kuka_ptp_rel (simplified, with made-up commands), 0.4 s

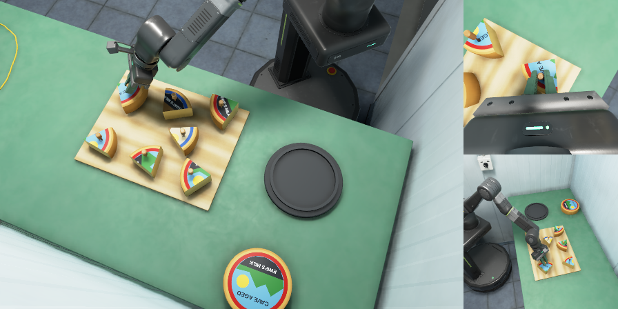R joints 81 57 68 -23 28 38, 80 -732 902, -10 -51 -86, -98 19 0, 14. Torso joints 461. Camera 744 -684 1826, -35 14 -92, 38 92 0

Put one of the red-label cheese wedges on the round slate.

PTP_REL {A1 -0.15, A2 -2.60, A3 -0.89, A4 2.17, A5 3.27, A6 -2.40}
GRIP(11.8)
